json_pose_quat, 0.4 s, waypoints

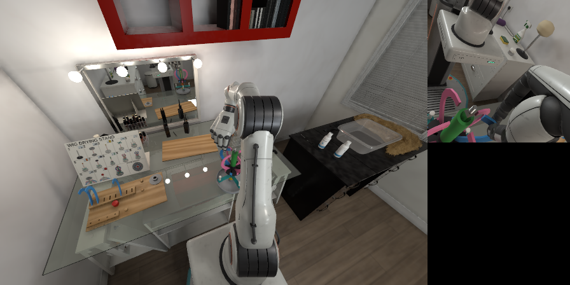R 503 -114 314, -7 5 -100, -72 69 8, 0, tips 22 56 176, 24 76 178, 9 64 89, -15 61 79, -31 60 72. Base. Camera 19 128 873, 68 -25 -69, -34 -94 0
{"arm": {"position": [0.503, -0.114, 0.314], "rotation": [0.020, 0.390, -0.920, -0.037], "gripper": 0.000, "thumb": [0.022, 0.056, 0.176], "index": [0.024, 0.076, 0.178], "middle": [0.009, 0.064, 0.089], "ring": [-0.015, 0.061, 0.079], "little": [-0.031, 0.060, 0.072]}, "base": [0.000, 0.000, 0.000]}

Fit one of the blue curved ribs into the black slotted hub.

{"arm": {"position": [0.504, -0.117, 0.309], "rotation": [0.019, 0.390, -0.920, -0.037], "thumb": [0.027, 0.084, 0.164], "index": [0.029, 0.047, 0.165], "ring": [-0.014, 0.060, 0.079]}}
